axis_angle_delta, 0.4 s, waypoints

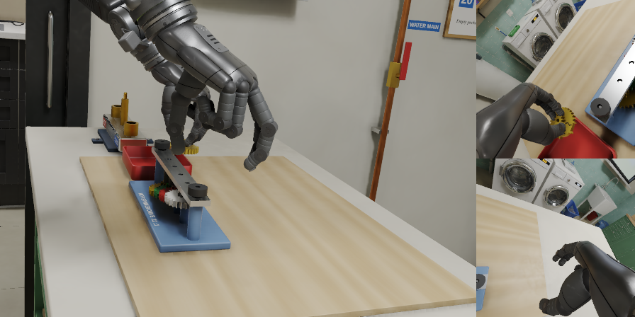R 413 -238 182, 0 0 -100, 82 -57 0, 70, tips 15 4 124, 24 89 125, 6 89 125, -10 41 66, -22 39 60. L 498 161 87, 0 0 -100, -90 44 -1, 9, tips 15 -33 125, 24 -56 125, 6 -58 127, -10 -43 56, -22 -42 51. Base. Camera 194 -827 355, 37 89 -28, 93 -36 10

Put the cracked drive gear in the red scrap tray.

right position: 0.0 -0.1 0.0; thumb: 0.0 0.0 0.0; index: 0.0 0.0 0.0; middle: 0.0 0.0 0.0; ring: 0.0 0.0 0.0; little: 0.0 0.0 0.0
left position: -3.6 4.7 -0.9; rotation: 0.08 0.05 1.00 3.3; gripper: 0.0; thumb: 0.0 -1.2 -0.4; index: -0.2 0.4 -0.2; middle: -0.1 0.9 -0.4; ring: 0.0 0.0 0.0; little: 0.1 0.1 0.1
base: 0.0 0.0 0.0
